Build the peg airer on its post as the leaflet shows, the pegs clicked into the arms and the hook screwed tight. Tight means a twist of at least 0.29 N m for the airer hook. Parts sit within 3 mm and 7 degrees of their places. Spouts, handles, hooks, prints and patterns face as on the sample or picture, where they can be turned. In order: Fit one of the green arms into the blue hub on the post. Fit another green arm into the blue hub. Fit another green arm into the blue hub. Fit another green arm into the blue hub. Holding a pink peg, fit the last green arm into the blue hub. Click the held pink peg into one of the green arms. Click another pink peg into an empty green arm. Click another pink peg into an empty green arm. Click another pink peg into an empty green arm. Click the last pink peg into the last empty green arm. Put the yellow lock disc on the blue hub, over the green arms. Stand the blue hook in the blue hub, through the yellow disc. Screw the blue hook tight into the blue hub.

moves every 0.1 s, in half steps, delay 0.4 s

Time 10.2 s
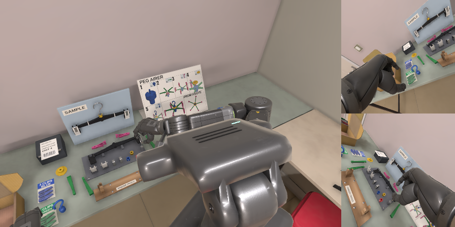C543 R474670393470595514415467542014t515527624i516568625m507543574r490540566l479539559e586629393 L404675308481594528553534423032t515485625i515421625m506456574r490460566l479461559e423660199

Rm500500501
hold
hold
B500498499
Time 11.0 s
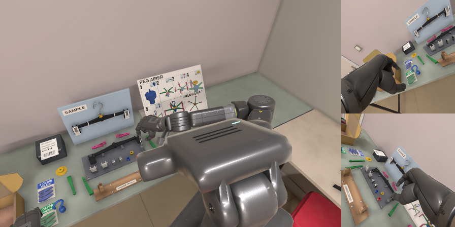C543 R475669395471595513415468543011t515528625i515565625m506543575r490540566l479539560e588627392 L404675308481594528553534423032t515485625i515421625m506456574r490460566l479461559e423660199

R505502507 B502458476
B502451473
B502446470
B502441468
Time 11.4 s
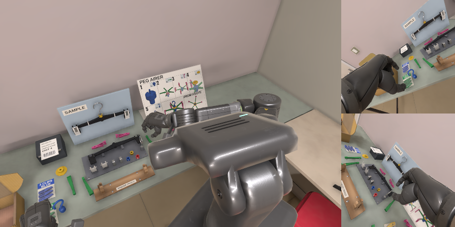C543 R483669402472595514417468545012t515528625i515566625m506544575r490540566l479539560e594627395 L409676318482594529551534421032t515485625i515421625m506456574r490460566l479461559e425661207

B502438466
B502436464
B502436463
R501498498 B502435464
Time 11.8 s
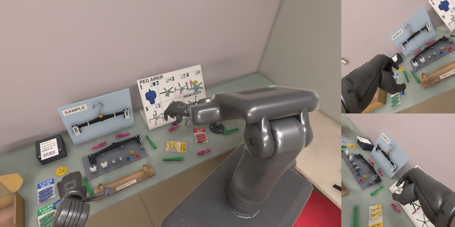C543 R507669422472595516421468552012t515528625i515566625m506544575r490540566l479539560e616627404 L427676343485594530544534417032t515485625i515421625m506456574r490460566l479461559e432661230

B502437465
B502440467
B502445469
B502450472
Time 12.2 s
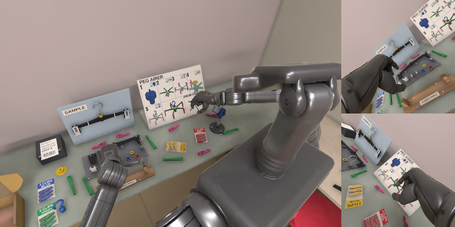C543 R540669443474595519427468560012t515528625i515566625m506544575r490540566l479539560e646627414 L452676374488594532535534413032t515485625i515421625m506456574r490460566l479461559e445660259

B502457475
B502465480
B501473485
B501482490
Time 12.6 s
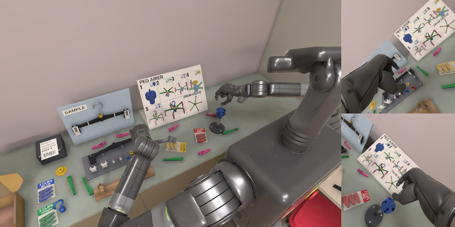C543 R569670457476595521432468566012t515528625i515566625m506544575r490540566l479539560e675627421 L475675396490594533528534410032t515485625i515421625m506456574r490460566l479461559e460660286

B500491494
hold
hold
hold
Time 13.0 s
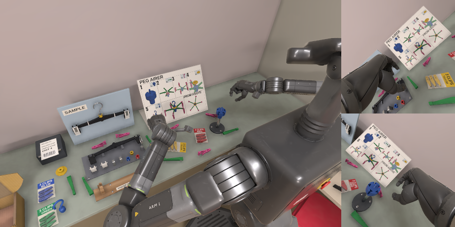C543 R590670466477595523437468570012t515528625i515566625m506544575r490540566l479539560e694627423 L492675411492594533522534409032t515485625i515421625m506456574r490460566l479461559e471660302

hold
hold
hold
hold
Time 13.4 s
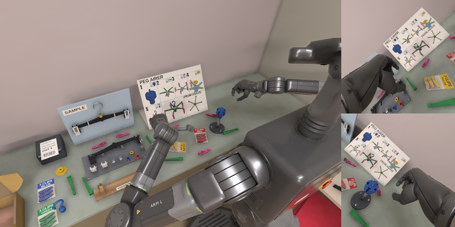C543 R592669467477595523437468571012t515528625i515566625m506544575r490540566l479539560e696627423 L494676412493594533521534408032t515485625i515421625m506456574r490460566l479461559e473660304

hold
hold
R501500498495506497500
R505508496490512494500
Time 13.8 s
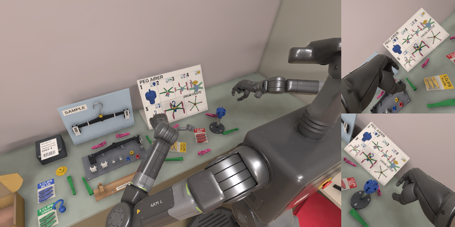C543 R593669467477595523437468571012t515528625i515566625m506544575r490540566l479539560e697627423 L495675413493594533521534408032t515485625i515421625m506456574r490460566l479461559e473660304

R512534491486518492500
R521566484485520489500
R525592480485520489500
R527598481487518490500
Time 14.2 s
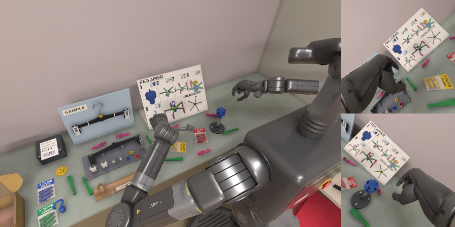C543 R593670467479595522439470573012t515528625i515566625m506544575r490540566l479539560e696627423 L495675412493594533521534408032t515485625i515421625m506456574r490460566l479461559e473660304

R526602483486518492500
R525602485487518490500
R523602484487518490500
R521596484487518490500e482534503
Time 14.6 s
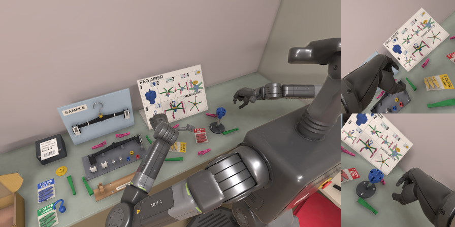C543 R598683464488598514447481583012t515528625i515566625m506544575r490540566l479539560e695631424 L495675412493594533521534408032t515485625i515421625m506456574r490460566l479461559e473660304

R516578488486518492500
R510554494488516493500
R504530498
R501512498498504496500
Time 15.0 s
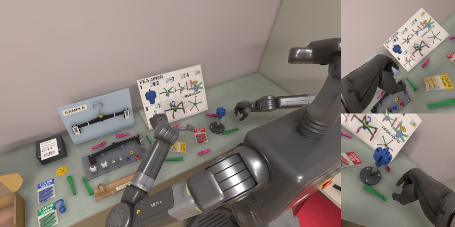C543 R603704460495600507457492590012t515528625i515566625m506544575r490540566l479539560e693638423 L495675412493594533521534408032t515485625i515421625m506456574r490460566l479461559e473660304

hold
hold
hold
R500506500
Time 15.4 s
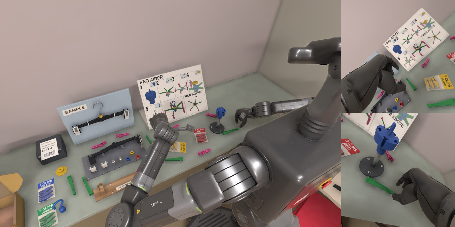C543 R605713459499600500464500593012t515528625i515566625m506544575r490540566l479539560e689642424 L495675412493594533521534408032t515485625i515421625m506456574r490460566l479461559e473660304

R500516500
R499522497
R499522497500502500500
R499522497
R501522498
